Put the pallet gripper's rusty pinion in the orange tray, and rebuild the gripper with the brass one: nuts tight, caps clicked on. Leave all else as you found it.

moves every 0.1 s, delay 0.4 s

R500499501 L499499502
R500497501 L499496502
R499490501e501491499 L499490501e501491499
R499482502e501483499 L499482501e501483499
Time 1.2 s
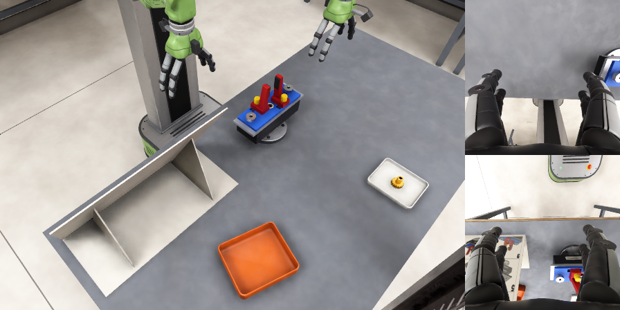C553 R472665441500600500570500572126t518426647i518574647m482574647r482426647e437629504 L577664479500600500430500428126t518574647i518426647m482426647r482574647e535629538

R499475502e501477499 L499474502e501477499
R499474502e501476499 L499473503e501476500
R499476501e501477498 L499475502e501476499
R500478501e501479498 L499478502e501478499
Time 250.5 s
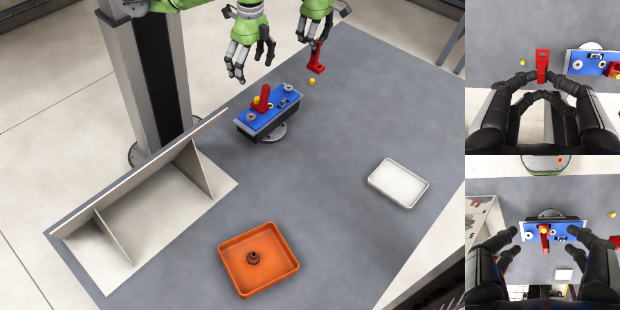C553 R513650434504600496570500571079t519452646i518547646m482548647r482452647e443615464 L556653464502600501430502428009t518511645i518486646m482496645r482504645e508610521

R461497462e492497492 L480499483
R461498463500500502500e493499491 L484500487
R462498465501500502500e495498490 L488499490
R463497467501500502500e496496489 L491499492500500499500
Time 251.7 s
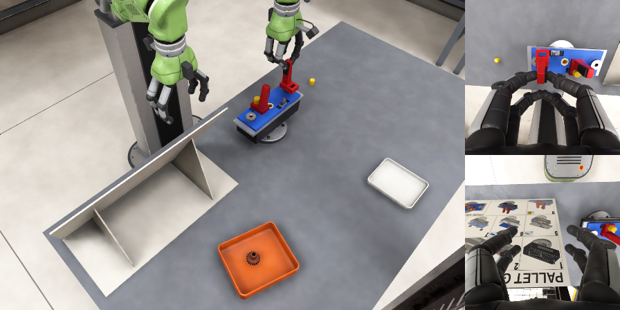C553 R472646396501600500570499571079t519452646i518547646m482548647r482452647e432610456 L536654445506600503431506428009t518511645i518486646m482496645r482504645e503611512

hold
hold
hold
hold
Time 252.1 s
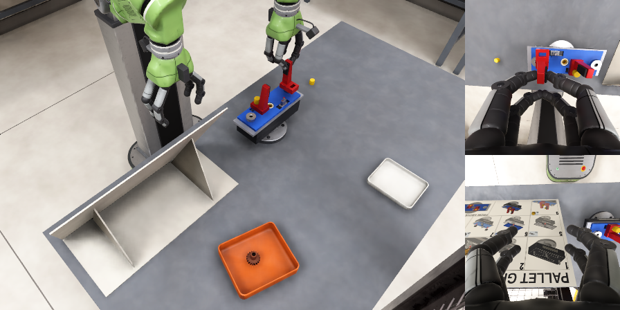C553 R471646394500600500570500571079t519452646i518547646m482548647r482452647e431610456 L536654445505600503431506428009t518511645i518486646m482496645r482504645e503611512

R501499502
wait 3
L493500495
L487500489500500501500
L486502487
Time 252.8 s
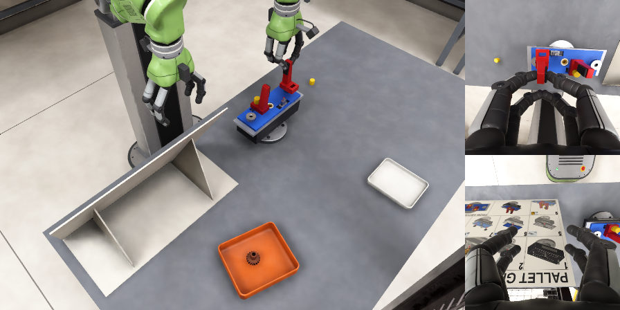C553 R471646394500600500570500571079t519452646i518547646m482548647r482452647e432609455 L536654445505600503431506428009t518511645i518486646m482496645r482504645e503611512

L489504490
L494506495
L498505499
L499504502
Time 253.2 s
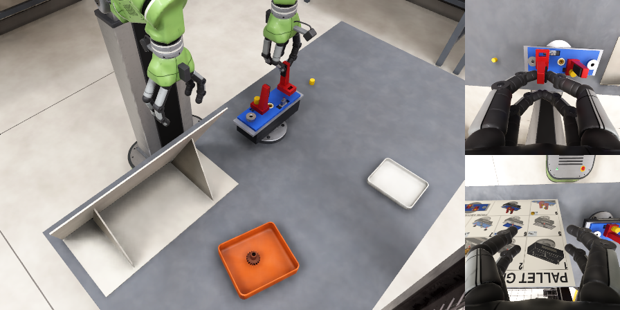C553 R471646395500600500570500571079t519452646i518547646m482548647r482452647e432609455 L533654443505600503431506428009t518511645i518486646m482496645r482504645e503611510

L500501502499501500500
hold
hold
hold
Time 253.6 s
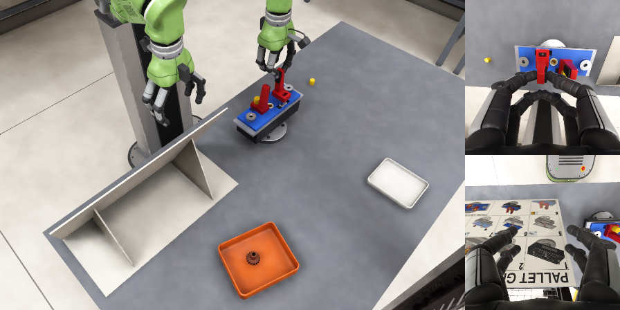C553 R471646394500600500570500571079t519452646i518547646m482548647r482452647e432609456 L530657439505600504431506428009t518511645i518486646m482496645r482504645e502612508

hold
hold
L499499502
hold
L499500502
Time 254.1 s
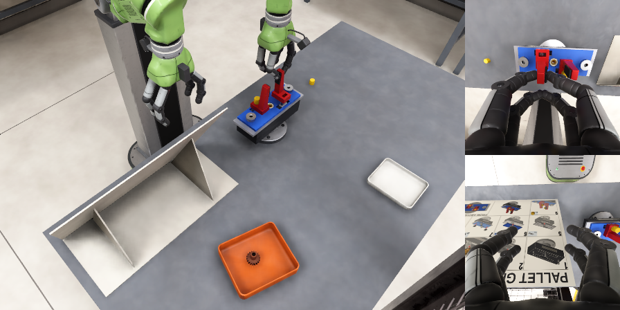C553 R471646394500600500570500571079t519452646i518547646m482548647r482452647e432609455 L530657439504600503430505428009t518511645i518486646m482496645r482504645e502612509

L499501502
hold
L500501501
L500502501
L500502501
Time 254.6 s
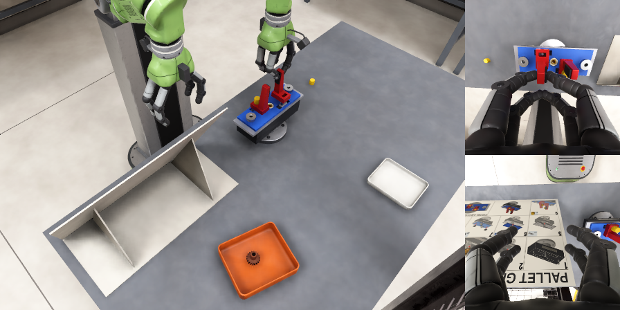C553 R471646394500600500570500571079t519452646i518547646m482548647r482452647e432609456 L530657440504600503430505428009t518511645i518486646m482496645r482504645e502613509

L500502501
L500503501
L500504501
L500504501
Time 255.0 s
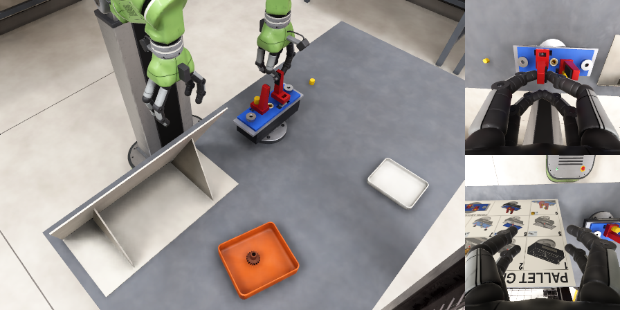C553 R471646394500600500570500571079t519452646i518547646m482548647r482452647e432609455 L530658440504600503430505428009t518511645i518486646m482496645r482504645e502613509

L500504502
L500504502
L499503501
L499501501
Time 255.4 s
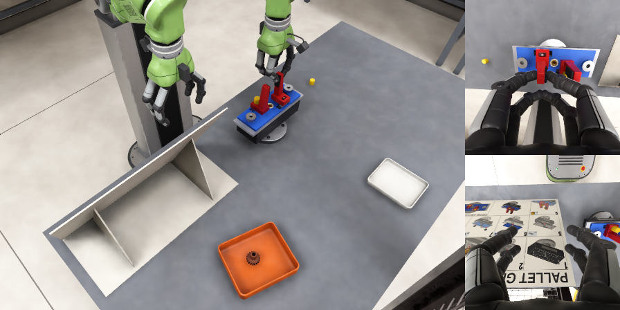C553 R471646394500600500570500571079t519452646i518547646m482548647r482452647e432609456 L530660440505600503430505428009t518511645i518486646m482496645r482504645e502614509

hold
hold
hold
Lt500482491i500530483m500527483r500473483
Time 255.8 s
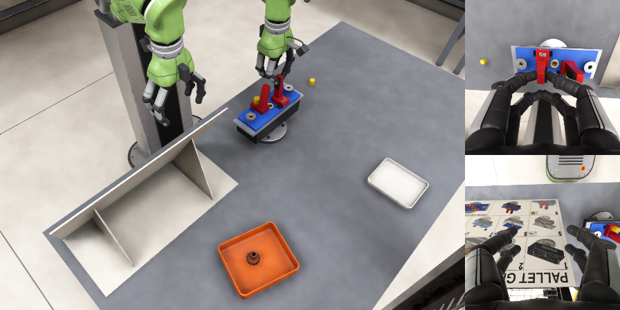C553 R471646394500600500570500571079t519452646i518547646m482548647r482452647e432609456 L530662440504600503430505428009t518511645i518486646m482496645r482504645e502615509

L500500501500499500500t500498499i500504499m500503499r500497499
Lt500501500i500499500m500499500r500501500
L500500501500500500500t500501500i500499500m500499500r500501500
Lt500501499i500499499m500499499r500501499
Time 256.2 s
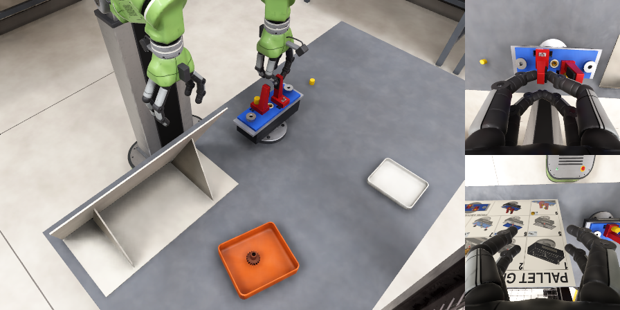C553 R471646395500600500570500571079t519452646i518547646m482548647r482452647e432609455 L530662440505600503430505428009t518512645i518486646m482496645r482505645e502615509

L500499502t500502500i500499500m500499500r500501500
L500491502t500509500i500492500m500489500r500511500
L500482501t500510501i500491501m500486501r500514501
L501477502t500507501i500495501
L503479504t500501501i500499500m500493501
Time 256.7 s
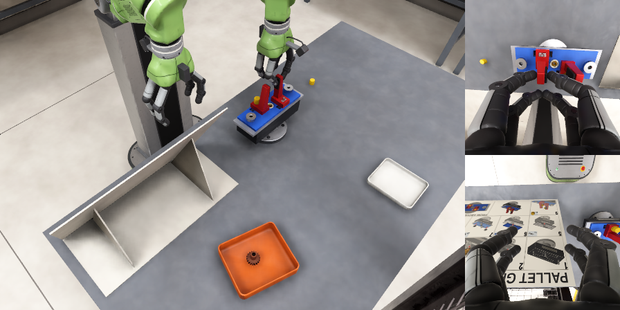C553 R471646394500600500570500571079t519452646i518547646m482548647r482452647e432610455 L530662440505600503431505428015t518515645i518483646m482493645r482507645e502615509

L508487510i500501500r500503500
L516497517
L525504526t500499500i500501500
L531507532
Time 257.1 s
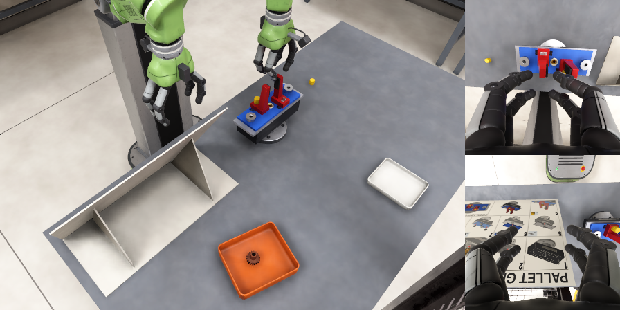C553 R471646394500600500570500571079t519452646i518547646m482548647r482452647e432609455 L531655440505600503431505428032t518524646i518476647m482480646r482520646e502612509

L535507535500500501500
L536509537501500502500
L537510537501501502500
L536513536501501502500
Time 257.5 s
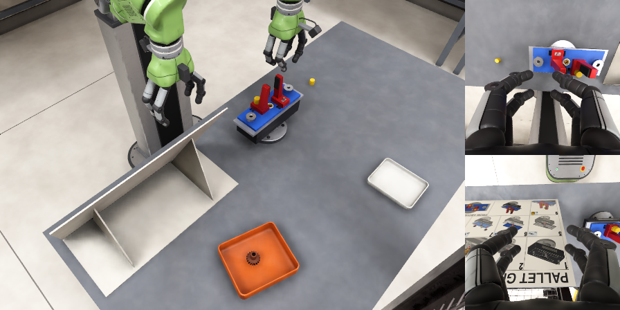C553 R471646394500600500570500571079t519452646i518547646m482548647r482452647e432609455 L539654448504600502431505428030t518523647i518477647m482478647r482522646e504611513

L533521533501500502500
L530529530501500502500
L525537525500500502500
L520542520500500501500
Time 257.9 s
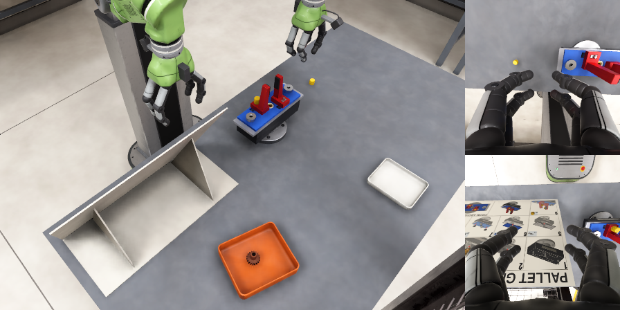C553 R471646395500600500570500571079t519452646i518547646m482548647r482452647e432609455 L555658463501600503430503429029t518522647i518477647m482478647r482522646e507612520

L515545516500500501500
L511544513
L508538510
L506530507
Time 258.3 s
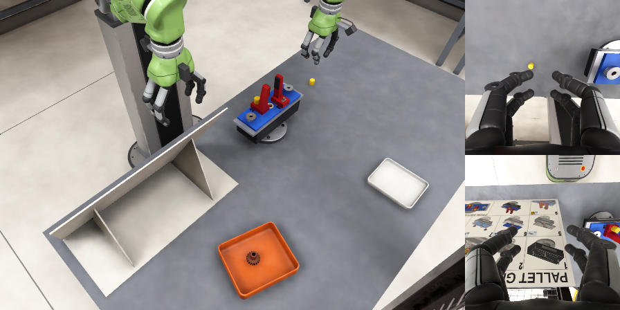C553 R471646395500600500570500571079t519452646i518547646m482548647r482452647e432610455 L567672474497600503430500429029t518522647i518477647m482478647r482522646e511617524

L504521505
L502514503
L501506502
hold
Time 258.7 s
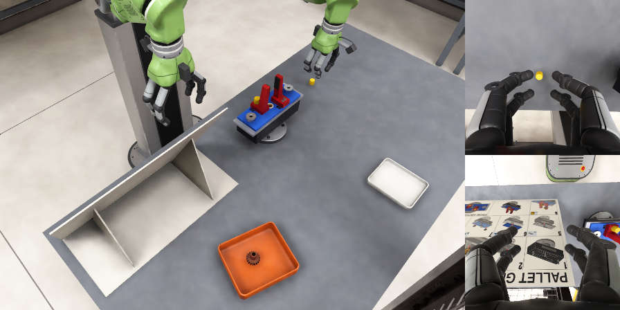C553 R471646395500600500570500571079t519452646i518547646m482548647r482452647e432610456 L572690479496600504430500429029t518522647i518477647m482478647r482522646e514623525

hold
hold
hold
L499506500
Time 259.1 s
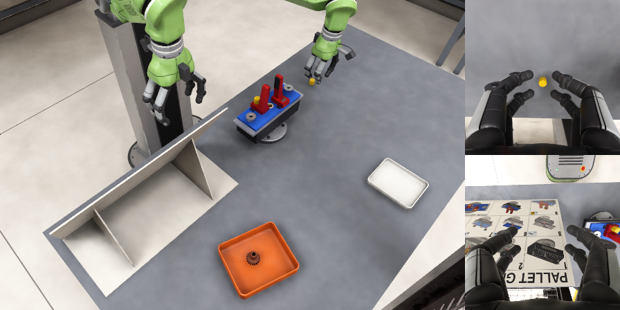C553 R471646395500600500570500571079t519452646i518547646m482548647r482452647e432610456 L573695481496600504430500429029t518522647i518477647m482478647r482522646e514626525

L500513499
L500516500
L500515500
L499512500
L499509501
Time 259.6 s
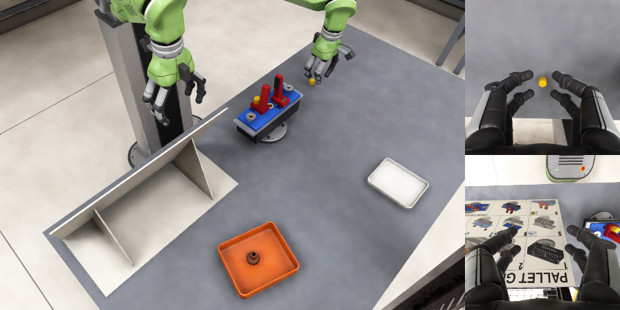C553 R471646395500600500570500571079t519452646i518547646m482548647r482452647e432609455 L573696480496600504430500429029t518522647i518477647m482478647r482522646e514626525

L499504501
hold
hold
hold
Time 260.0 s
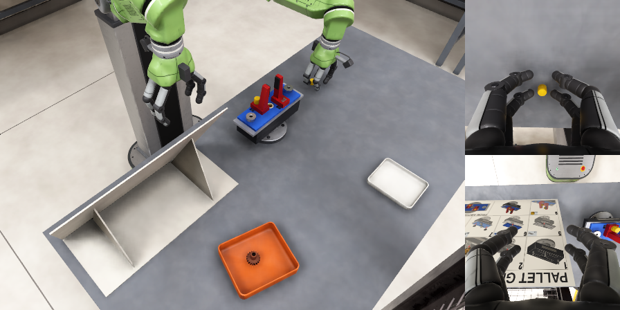C553 R471646395500600500570500571079t519452646i518547646m482548647r482452647e432610455 L573703480496600504430500429029t518522647i518477647m482478647r482522646e515628524

hold
hold
hold
Lt500495500i500505500m500505500r500496500
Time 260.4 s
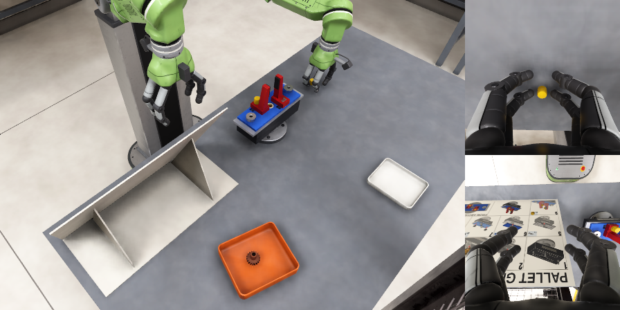C553 R471646395500600500570500571079t519452646i518547646m482548647r482452647e432609456 L573704480496600504430500429029t518522647i518477647m482478647r482522646e515628524

hold
Lt500495500i500505500m500505500r500496500
Lt500495500i500505500m500505500r500496500
Lt500495500i500505500m500505500r500496500
Lt500495500i500505500m500506500r500496500
Lt500495500i500505500m500501500r500501500
Lt500495500i500505500r500501500
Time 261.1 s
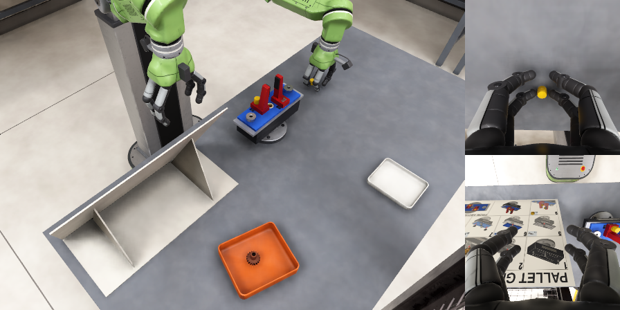C553 R471646395500600500570500571079t519452646i518547646m482548647r482452647e432609455 L573704480496600504430500429020t518517647i518482647m482482647r482519646e515628524

Lt500495500i500505500m500500499
Lt500495500i500505500r500499500
Li500505500
Lt500496498i500507497m500509497r500492497
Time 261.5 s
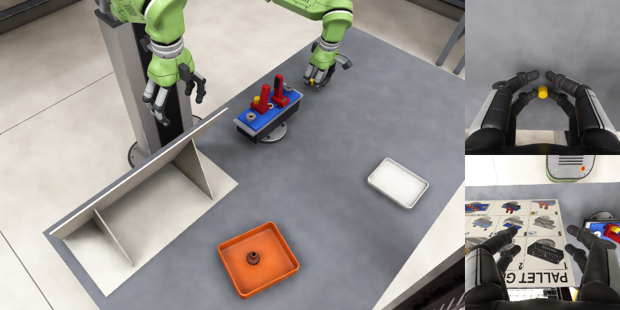C553 R471646395500600500570500571079t519452646i518547646m482548647r482452647e432609455 L573704480496600504430500429007t518511647i518488647m482485648r482517647e515628524

Lt500490494i500516491m500519492r500482493
Lt500483490i500525484m500528486r500473487
Lt500482490i500526484m500529485r500471486
Lt500483490m500528485
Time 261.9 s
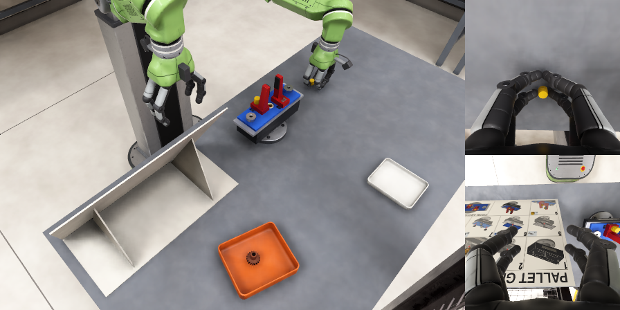C553 R471646395500600500570500571079t519452646i518547646m482548647r482452647e432609455 L573704480497600504430500429000t518506647i518492647m482485647r482518647e515628524

Lr500472486
hold
hold
L499492501
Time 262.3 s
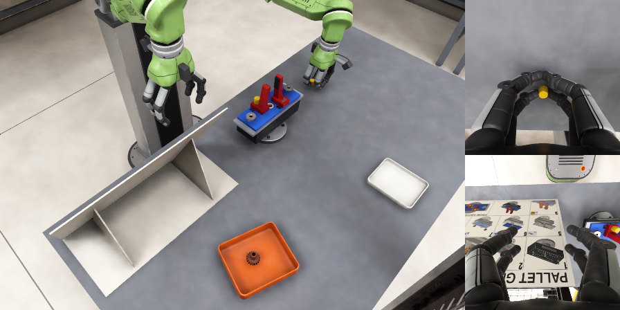C553 R471646395500600500570500571079t519452646i518547646m482548647r482452647e432609455 L573704480496600504430500429000t518504645i518494646m482488646r482515646e515628524

L500484501
L500473501
L499465501
L499455500
L498450498
L495450491
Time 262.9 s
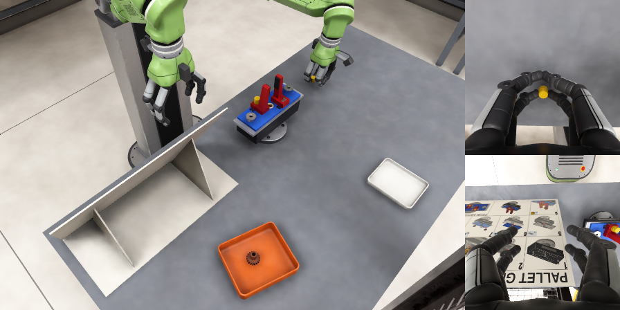C553 R471646395500600500570500571079t519452646i518547646m482548647r482452647e432609455 L573699480497600503430500429000t518504645i518494646m482488646r482515646e514627525

L491455483
L485467472
L480478462
L477489455
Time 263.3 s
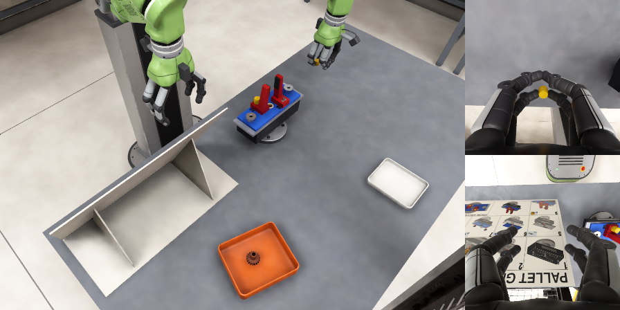C553 R471646395500600500570500571079t519452646i518547646m482548647r482452647e432609455 L573680479497600503430500429000t518504645i518494646m482488646r482515646e514622525

L476496453
L475500453
R499499501 L475500453
L476500453
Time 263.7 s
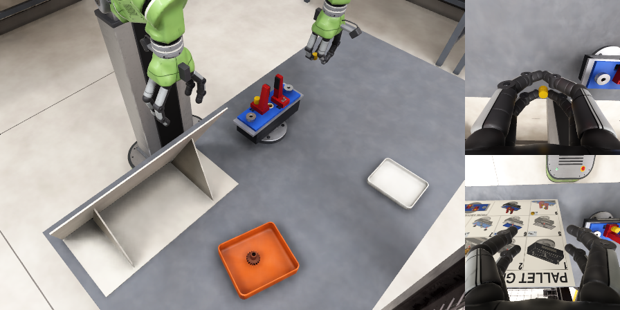C553 R471645395500600500570500571079t519452646i518547646m482548647r482452647e432609455 L566668466497600504430501429000t518504645i518494646m482488646r482515646e514616520

L477500456
L476501463
L477502472
L479503485
